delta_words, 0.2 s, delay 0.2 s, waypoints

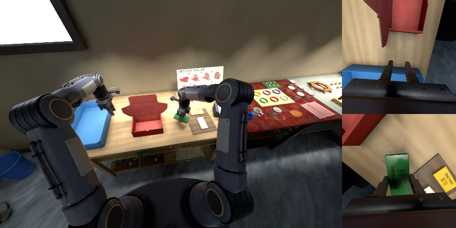R 84 640 525, 0 100 0, 46 0 89, 52. L -372 539 492, 5 100 0, 16 0 -99, 30. Base. Head -9 49. Camera 742, 0 75 66, 100 0 0

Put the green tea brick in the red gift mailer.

R left 80 up 20 ccw 33 close 5 L right 1 near 1 tipaway 0 B500500500
